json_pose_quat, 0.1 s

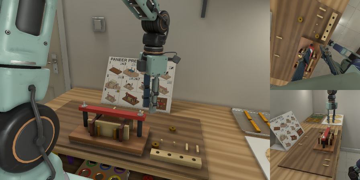R 417 -162 193, 0 1 -100, -80 -60 0, 41. Base. Camera -159 -254 466, 91 23 -35, 26 -97 3
{"arm": {"position": [0.417, -0.162, 0.193], "rotation": [0.003, -0.894, 0.448, 0.003], "gripper": 0.041}, "base": [0.000, 0.000, 0.000]}

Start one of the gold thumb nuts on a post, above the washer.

{"arm": {"position": [0.416, -0.189, 0.151], "rotation": [-0.002, -0.874, 0.486, 0.000]}}
